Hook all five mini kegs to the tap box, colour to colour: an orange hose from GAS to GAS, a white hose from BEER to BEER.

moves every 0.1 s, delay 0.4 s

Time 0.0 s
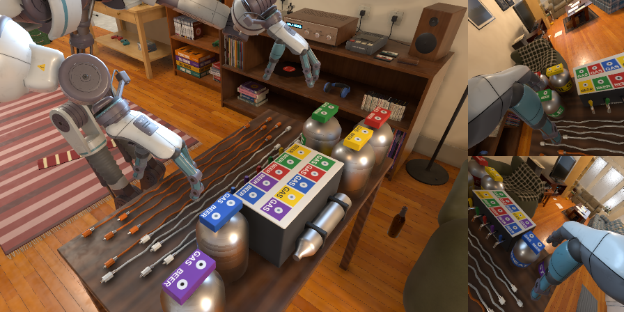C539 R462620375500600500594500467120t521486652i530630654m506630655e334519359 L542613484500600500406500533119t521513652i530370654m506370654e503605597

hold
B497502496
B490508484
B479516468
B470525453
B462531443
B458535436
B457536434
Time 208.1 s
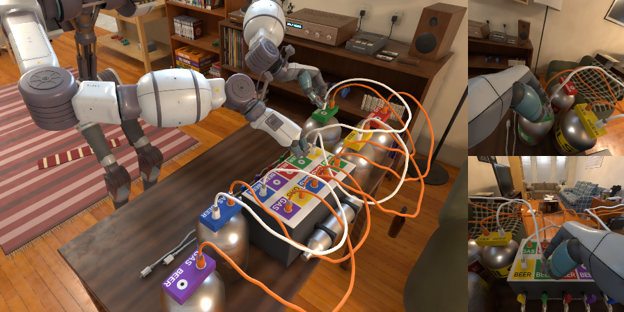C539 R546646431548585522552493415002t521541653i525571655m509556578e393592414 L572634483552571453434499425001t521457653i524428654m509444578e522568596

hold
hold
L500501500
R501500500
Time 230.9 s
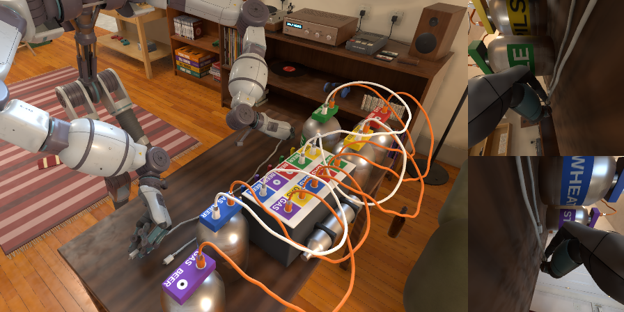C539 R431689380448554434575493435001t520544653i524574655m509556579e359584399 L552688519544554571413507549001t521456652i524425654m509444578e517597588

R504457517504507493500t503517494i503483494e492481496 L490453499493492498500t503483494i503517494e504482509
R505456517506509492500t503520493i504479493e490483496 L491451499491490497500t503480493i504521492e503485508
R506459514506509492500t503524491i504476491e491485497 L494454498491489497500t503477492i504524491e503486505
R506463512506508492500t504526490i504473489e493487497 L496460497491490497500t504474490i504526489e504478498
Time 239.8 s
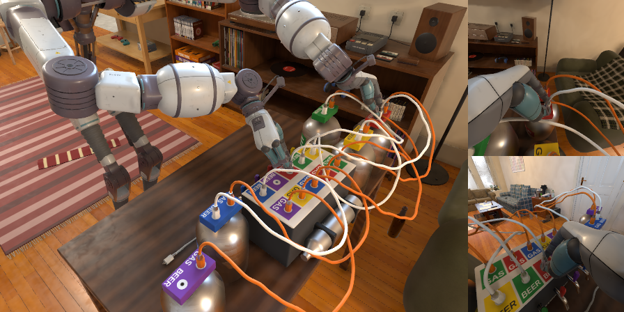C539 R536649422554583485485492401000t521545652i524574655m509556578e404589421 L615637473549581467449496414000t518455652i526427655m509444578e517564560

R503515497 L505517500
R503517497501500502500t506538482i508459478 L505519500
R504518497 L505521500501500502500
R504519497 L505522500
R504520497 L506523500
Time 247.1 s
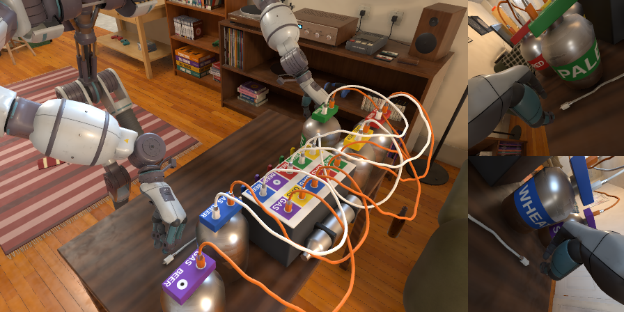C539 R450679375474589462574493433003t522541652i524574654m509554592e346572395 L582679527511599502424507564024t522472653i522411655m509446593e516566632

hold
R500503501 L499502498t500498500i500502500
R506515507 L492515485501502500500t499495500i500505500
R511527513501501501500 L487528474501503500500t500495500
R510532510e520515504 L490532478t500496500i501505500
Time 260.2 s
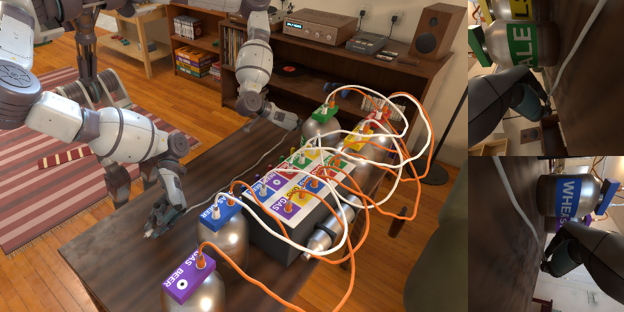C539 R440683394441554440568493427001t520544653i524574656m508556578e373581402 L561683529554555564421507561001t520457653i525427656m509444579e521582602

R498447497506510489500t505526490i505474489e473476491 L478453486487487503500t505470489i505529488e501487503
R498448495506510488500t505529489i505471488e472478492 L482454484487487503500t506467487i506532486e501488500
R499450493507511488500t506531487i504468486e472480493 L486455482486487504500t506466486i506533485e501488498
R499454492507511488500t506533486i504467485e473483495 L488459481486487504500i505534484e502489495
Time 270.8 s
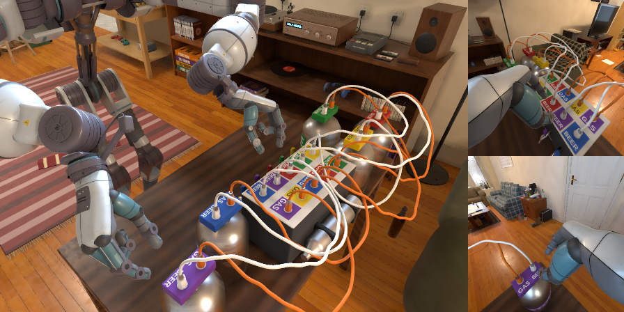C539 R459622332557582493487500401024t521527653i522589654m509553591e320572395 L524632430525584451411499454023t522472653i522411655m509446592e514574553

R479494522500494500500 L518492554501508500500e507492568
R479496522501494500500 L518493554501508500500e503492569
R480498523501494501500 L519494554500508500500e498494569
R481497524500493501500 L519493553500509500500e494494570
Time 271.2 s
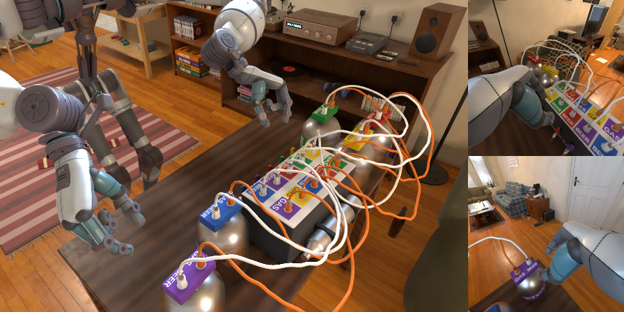C539 R450616340556583496493500400024t521527653i522589654m509554592e309570397 L531626452520584449407499463024t522472653i522411655m509445593e521569579

R481499525500493501500 L519494553500509500500e490495570
R480502525501494501500 L519495554501509500500e486496569
R480500524501494500500 L518493554500508500500e481496569
R480502524501494500500 L517494554500508500500e478495565
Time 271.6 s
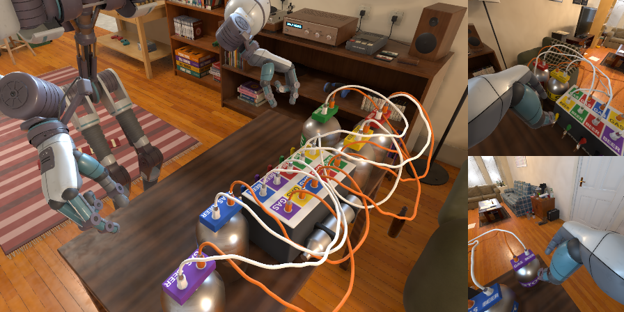C539 R442614350556583501502500400025t521527653i522589654m509554593e297568400 L538623474514584447403500474024t522472653i522411655m509445593e522566608

R480503524500494501500 L516495554500508500500
R481504524500494501500 L516495554500508500500
R481501523500495500500 L514493554500507500500
R481503522501495501500 L511494553500506500500
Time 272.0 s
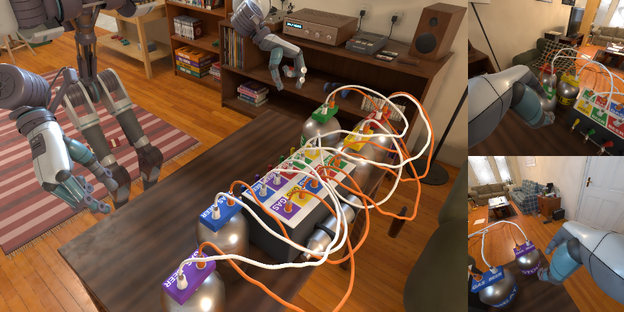C539 R434614361556583506510500401025t521527653i522589654m509554593e286567404 L546620496508584446401500486024t522472653i522411655m509445593e515564636

R481503520 L506495548500505500500
R483503517501498500500 L502496542500504500500
R485503514500498500500 L498498535500503500500
R487502510 L495498528
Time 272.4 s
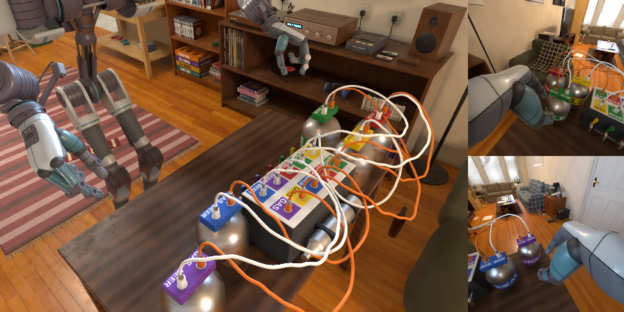C539 R425615372554584510518500402025t521527653i522589654m509554593e277567408 L552617521502584446400501497024t522472653i522411655m509445593e503564660

R490501508 L492499521
R493500506 L492499515
R497500504 L496500508
R499501501
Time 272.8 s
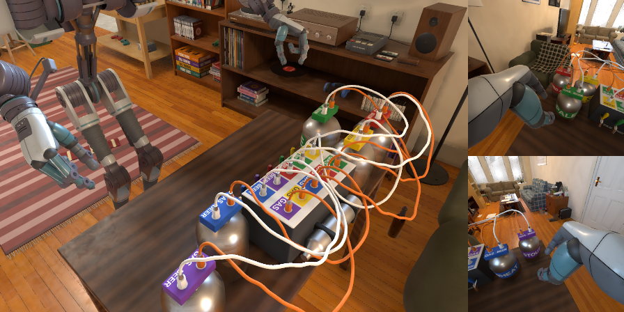C539 R419616378554584511520500402025t521527653i522589654m509554593e270566413 L551616535500584446400501501024t522472653i522411655m509445593e492565674

hold
L500501499
hold
hold
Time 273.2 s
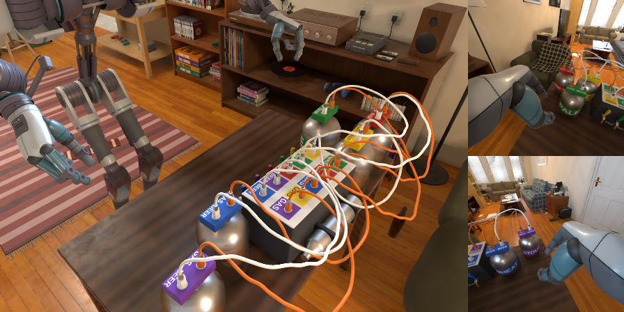C539 R418616379554584511520500402025t521527653i522589654m509554593e268566414 L549616538500584445400501501024t522472653i522411655m509445593e488565678

hold
R500499500 L499500500
hold
hold
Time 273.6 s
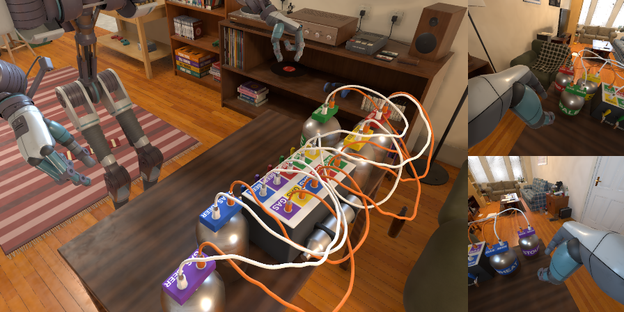C539 R418616379554584511520500402025t521527653i522589654m509554593e268566414 L549616538500584446400501501024t522472653i522411655m509445593e489565678

hold
hold
hold
hold
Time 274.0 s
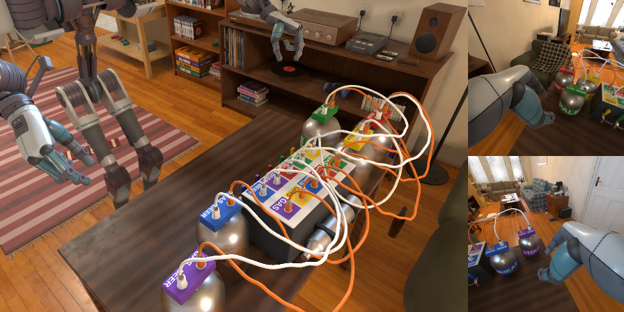C539 R418616379554584511520500402025t521527653i522589654m509554593e268566414 L549616538500584446400501501024t522472653i522411655m509445593e489565678

hold
hold
hold
hold
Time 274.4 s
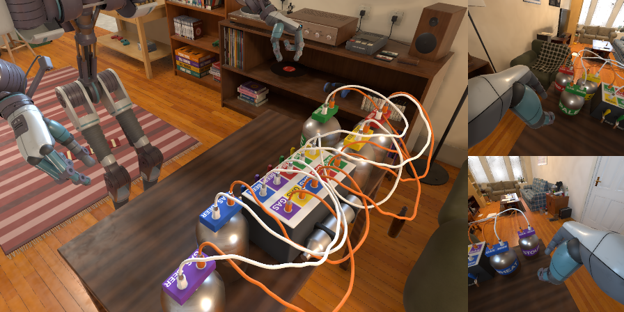C539 R418616379554584511520500402025t521527653i522589654m509554593e268566414 L549616538500584446400501501024t522472653i522411655m509445593e489565678

hold
hold
hold
hold
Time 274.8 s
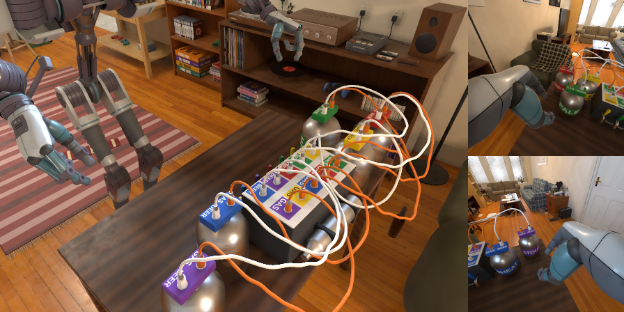C539 R418616379554584511520500402025t521527653i522589654m509554593e268566414 L549616538500584446400501501024t522472653i522411655m509445593e489565678

done
